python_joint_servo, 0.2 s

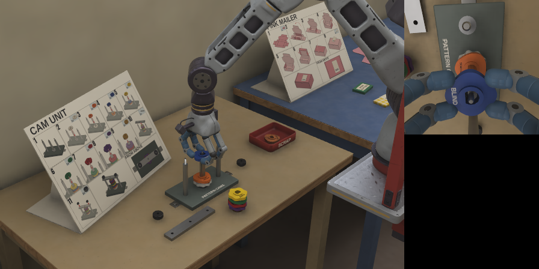R joints -43 35 105 0 40 44, 688 376 881, 0 0 -100, 100 -1 0, 27, tips 18 -23 129, 18 20 129, -18 22 129, -18 -23 130. Torso joints 394. Base. Camera -291 1374 1746, 61 -62 -49, -71 -70 1
arm.servo_j([-0.755, 0.618, 1.829, 0.000, 0.698, 0.765])
arm.gripper.move(0.027)
arm.move_thumb(0.018, -0.023, 0.129)
arm.move_index(0.018, 0.020, 0.129)
arm.move_middle(-0.018, 0.022, 0.129)
arm.move_ring(-0.018, -0.023, 0.130)
torso.move(0.394)
base.move(0.000, 0.000, 0.000)

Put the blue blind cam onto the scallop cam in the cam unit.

arm.servo_j([-0.755, 0.637, 1.836, 0.000, 0.672, 0.765])
arm.gripper.move(0.013)
arm.move_thumb(0.018, -0.019, 0.128)
arm.move_index(0.018, 0.013, 0.126)
arm.move_middle(-0.018, 0.014, 0.126)
arm.move_ring(-0.018, -0.012, 0.125)
